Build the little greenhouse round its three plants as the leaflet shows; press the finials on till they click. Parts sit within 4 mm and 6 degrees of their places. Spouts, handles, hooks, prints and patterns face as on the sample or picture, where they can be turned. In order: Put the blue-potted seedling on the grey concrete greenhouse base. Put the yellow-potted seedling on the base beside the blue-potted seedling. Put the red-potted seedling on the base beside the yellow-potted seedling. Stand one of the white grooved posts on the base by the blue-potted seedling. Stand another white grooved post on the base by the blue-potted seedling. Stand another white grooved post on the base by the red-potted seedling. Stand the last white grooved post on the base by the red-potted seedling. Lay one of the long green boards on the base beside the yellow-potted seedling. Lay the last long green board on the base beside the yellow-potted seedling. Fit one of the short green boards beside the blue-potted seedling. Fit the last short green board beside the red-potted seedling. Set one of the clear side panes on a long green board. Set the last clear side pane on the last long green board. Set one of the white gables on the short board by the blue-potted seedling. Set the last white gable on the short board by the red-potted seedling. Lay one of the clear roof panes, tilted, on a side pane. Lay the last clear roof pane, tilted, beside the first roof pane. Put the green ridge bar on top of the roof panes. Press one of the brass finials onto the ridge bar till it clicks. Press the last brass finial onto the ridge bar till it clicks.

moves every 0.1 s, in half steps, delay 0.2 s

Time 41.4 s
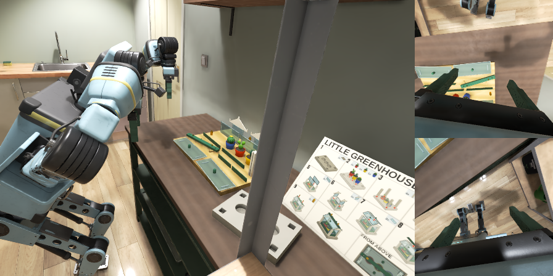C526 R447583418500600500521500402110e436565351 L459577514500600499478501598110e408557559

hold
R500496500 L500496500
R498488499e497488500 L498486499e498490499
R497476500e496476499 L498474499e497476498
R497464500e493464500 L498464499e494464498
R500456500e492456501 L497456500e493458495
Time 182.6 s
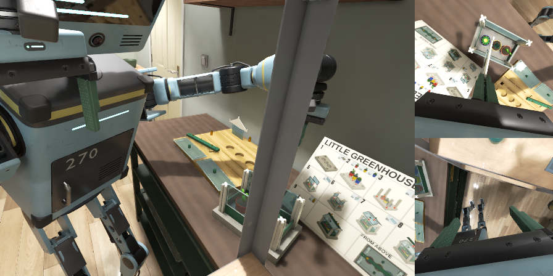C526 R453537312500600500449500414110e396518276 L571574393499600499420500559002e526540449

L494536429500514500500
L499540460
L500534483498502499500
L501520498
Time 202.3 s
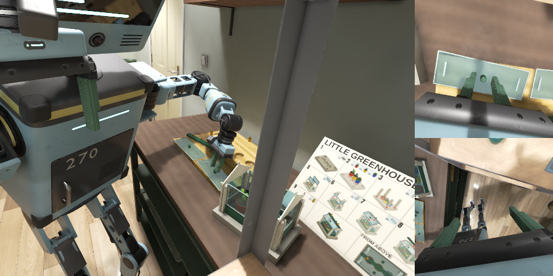C526 R453537312500600500449500414110e396518276 L517641455477597489456500590034e493563524

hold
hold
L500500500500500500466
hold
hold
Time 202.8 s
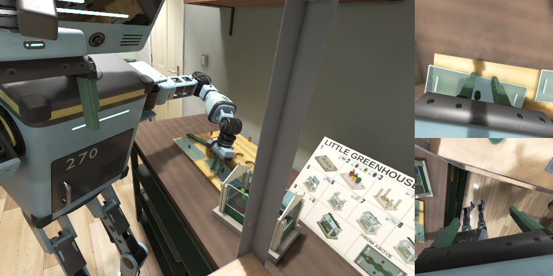C526 R453537312500600500449500414110e396518276 L517642455477597489456500590034e494563524

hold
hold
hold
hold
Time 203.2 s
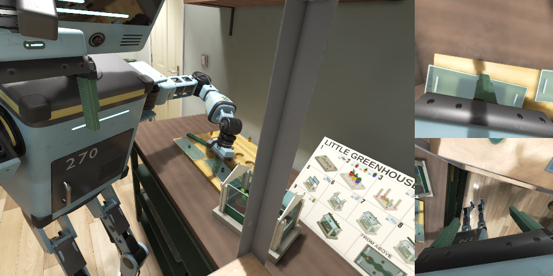C526 R453537312500600500449500414110e396518276 L517642455477597489456500590000e494563524

hold
L510486503500500500534
L521470508
L532456510500502500500
L536450511500504500500
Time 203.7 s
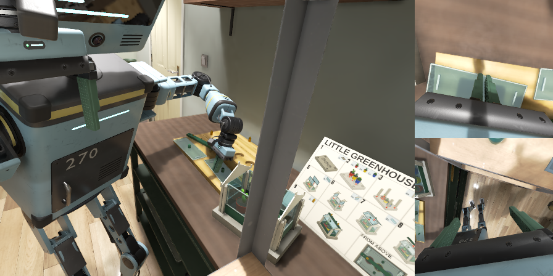C526 R453537312500600500449500414110e396518276 L519639455477597489456500590020e494563524

L533456509
L523470506
L512484504
hold
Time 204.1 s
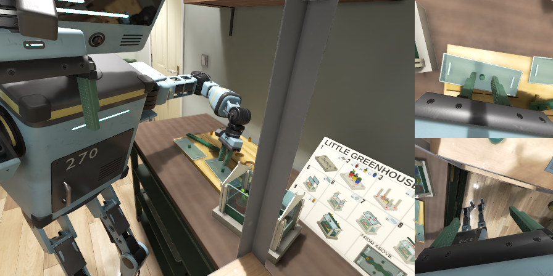C526 R453537312500600500449500414110e396518276 L526630457477597489457500591034e494562524

hold
hold
L498518499
L498536499
L500546500
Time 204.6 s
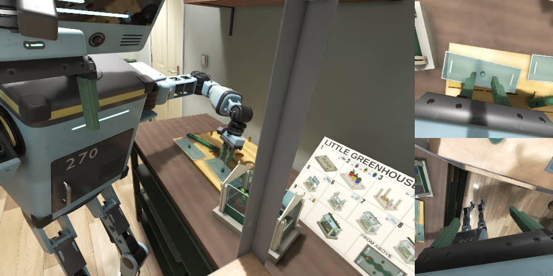C526 R453537312500600500449500414110e396518276 L526630458477597489457500590034e494562524

L500546500
L500540500
L500528500
L500514500
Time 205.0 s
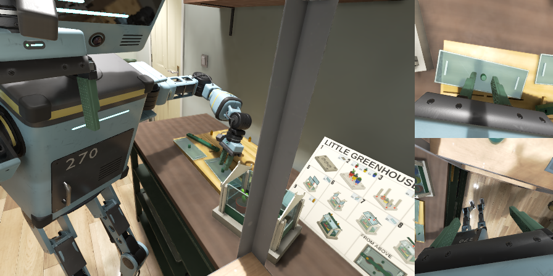C526 R453537312500600500449500414110e396518276 L526640457477597490458500591034e496564522

L500504500
hold
L500500500500500500466
hold
hold
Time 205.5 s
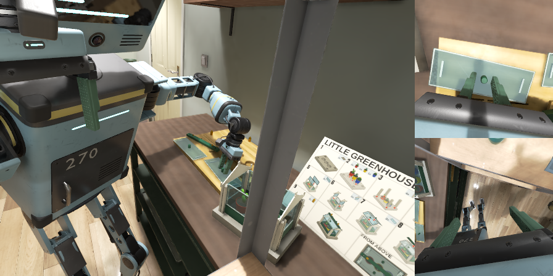C526 R453537312500600500449500414110e396518276 L526642458477597489458500591034e496564522

hold
hold
hold
hold
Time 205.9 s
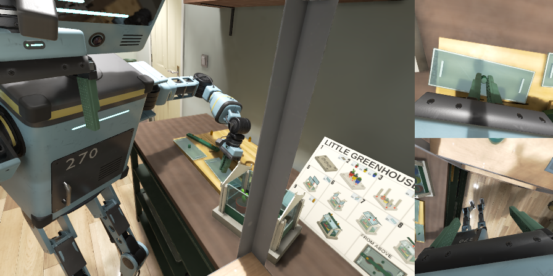C526 R453537312500600500449500414110e396518276 L526642458477597490458500591012e496564522

hold
L500478500
L500454500
L501426498502498497500
L502408497505496493500
L504396491504492491500
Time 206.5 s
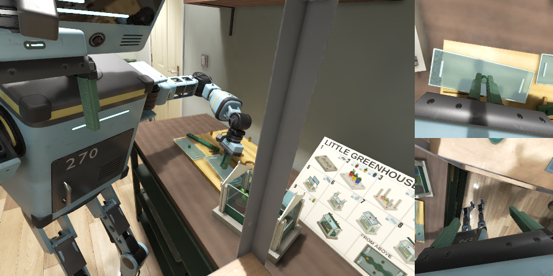C526 R453537312500600500449500414110e396518276 L526633457478597490457500590012e494562523

L505394486505490489500
L505394479505492489500
L508396471506492487500
L512402459509490487500
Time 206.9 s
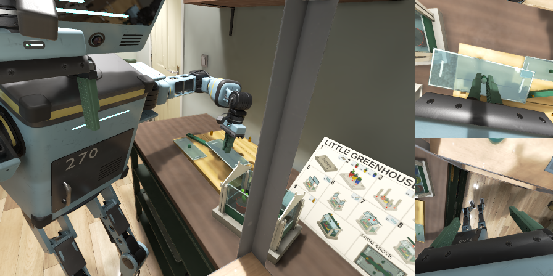C526 R453537312500600500449500414110e396518276 L527611454486599492452500587012e494560523

L513408448509488487500
L516420430509488487500e570488432
L518436417508488486500
L520458406509488484500
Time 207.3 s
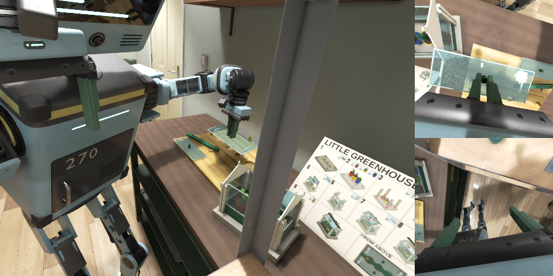C526 R453537312500600500449500414110e396518276 L530591443496600498444499583012e506559513

L520478399509488487500e564472400
L523494396509488487500e551454401
L523506396509490487500e539446400
L521516395509490487500e530446399
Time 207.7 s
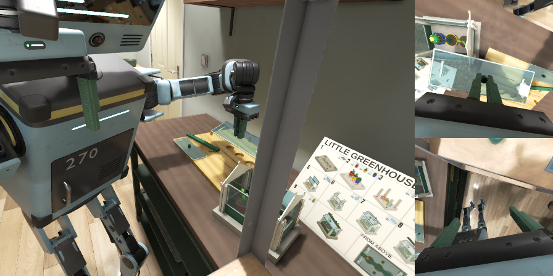C526 R453537312500600500449500414110e396518276 L535585422506600506437499578012e520552491

L520520396509490487500e525458390
L522522397508490489500e516464391
L520526399507492490500e509474391
L518532410506494492500
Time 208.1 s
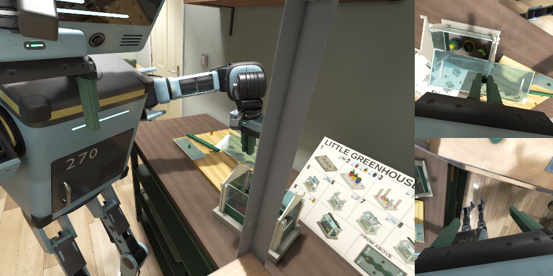C526 R453537312500600500449500414110e396518276 L540589399514598514431499572012e526542468

L513536426505496493500
L509536453
L506530475
L503518492
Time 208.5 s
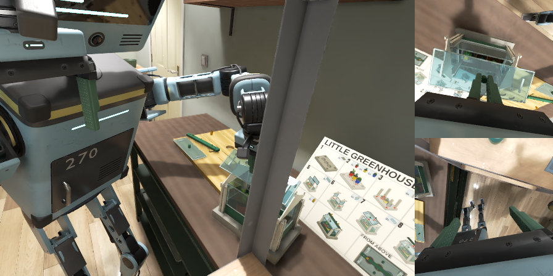C526 R453537312500600500449500414110e396518276 L543596383518597519428500570012e526543450

hold
L500500500
hold
L500502500
L499510502502500497500
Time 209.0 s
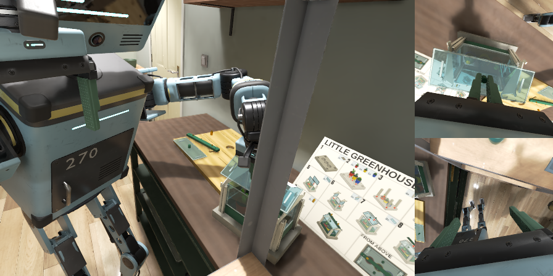C526 R453537312500600500449500414110e396518276 L543598382518597518429500570012e527544449

L499518502506500495500
L498522499506500495500
L500520500503500495500
L500518500502500497500
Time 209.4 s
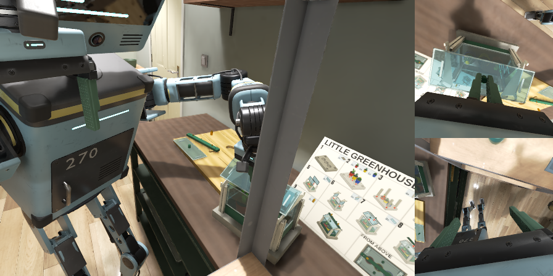C526 R453537312500600500449500414110e396518276 L543601383521595521429500570012e527545447

L500516500
L500512500499500502500
L500508500497500505500
L500506500493500507500
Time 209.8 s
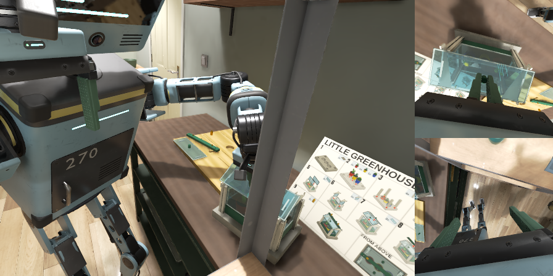C526 R453537312500600500449500414110e396518276 L543605383522595522429500570012e527547447

L500506500493500507500
hold
L500500500499500502500
L500498500
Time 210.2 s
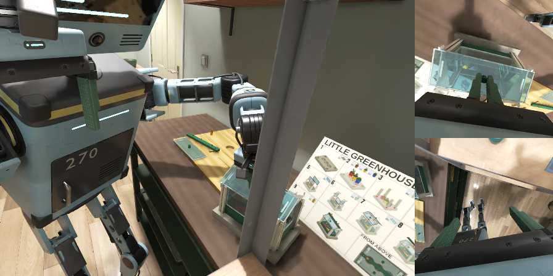C526 R453537312500600500449500414110e396518276 L543606383518597518429500570012e527548449

hold
L500500500500500500511
L500500500
hold
hold
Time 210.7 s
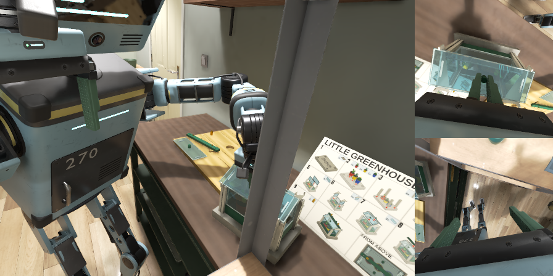C526 R453537312500600500449500414110e396518276 L543606383517597518429500570024e527548449

L500496500
L500482500
L499464504500500500510
L501450526499500502500
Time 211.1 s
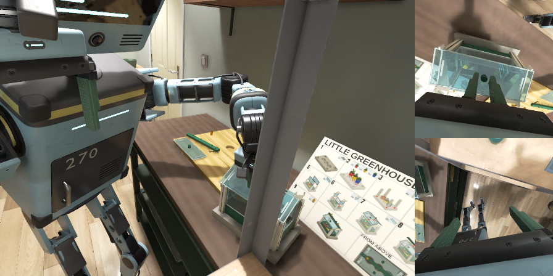C526 R453537312500600500449500414110e396518276 L543604383517597518429500570023e527547449

L503448554498500503500
L505464582497502505500
L505486600495504504500
L504502608494504505500e485510617
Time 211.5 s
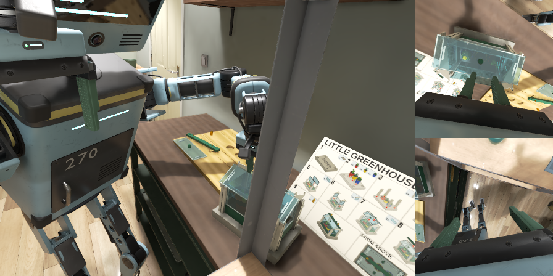C526 R453537312500600500449500414110e396518276 L544595393516597516429500571033e527544461

L501510609494504508500e476510616
L497516608494504508500
L493520606494504508500
L491522606493506510500
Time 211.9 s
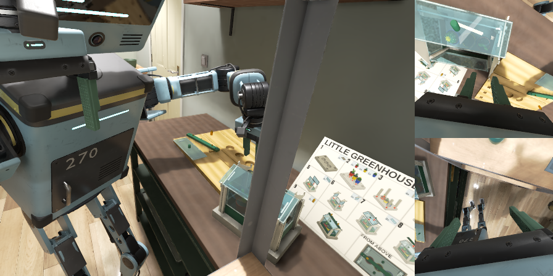C526 R453537312500600500449500414110e396518276 L544596416512599511431500573033e522547486

L485526604492506511500
L478528603492506511500
L473526603493506510500
L465526600493506510500
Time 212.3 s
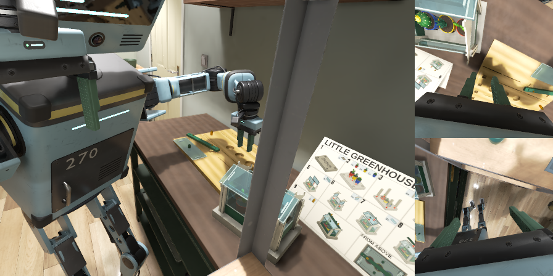C526 R453537312500600500449500414110e396518276 L540602439505600504435500576033e510554508

L458526597492506511500
L453526594492506511500
L448526593492506511500
L442528589494506513500e402528555
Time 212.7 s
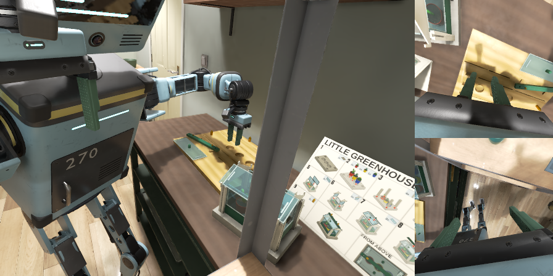C526 R453537312500600500449500414110e396518276 L531607460497600498438500579033e491560526

L435526584494506513500e398532547
L430526581495506511500e391526540
L427524578493506510500e387522530
L423528577495506511500e386520522
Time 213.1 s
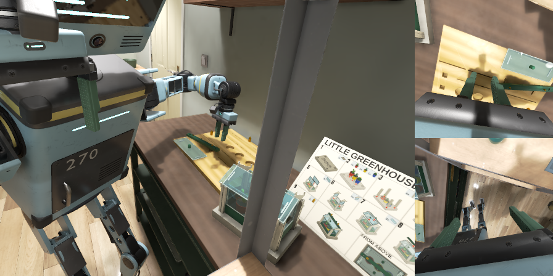C526 R453536312500600500449500414110e396518276 L517613479489599492442500581033e468565536

L422530575496504509500e389516511
L420532571496504509500e388498506
L421534569494504508500e394482498
L426538563497504508500e404482493
